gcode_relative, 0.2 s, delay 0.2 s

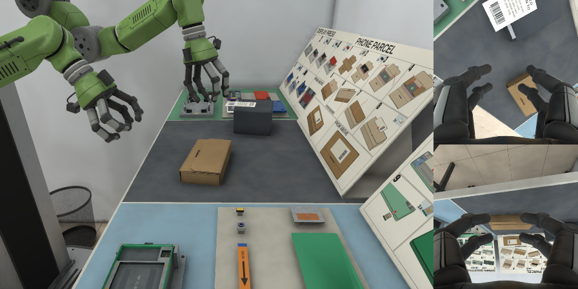R 362 -16 910, 62 0 -79, 0 100 0, 42, tips 19 -29 130, 18 29 131, -18 29 130, -18 -29 130. L 511 170 947, 22 -2 -98, 84 -50 20, 56, tips 19 41 147, 18 -31 147, -18 -31 147, -18 31 147. Base. Camera 673 -588 1160, -17 89 -42, 98 18 -2

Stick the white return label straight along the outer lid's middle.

T1 G91 G1 X-0.3 Y-0.5 Z0.5 A0.0 B0.0 C0.0 S41.5
T2 G91 G1 X8.3 Y31.1 Z-3.3 A-4.0 B-5.7 C8.7 S27.6
T2 M100 (thumb) 0.0 -7.5 0.1
T2 M100 (index) 0.0 2.7 0.0
T2 M100 (middle) 0.0 2.3 0.0
T2 M100 (ring) 0.0 -1.6 0.0
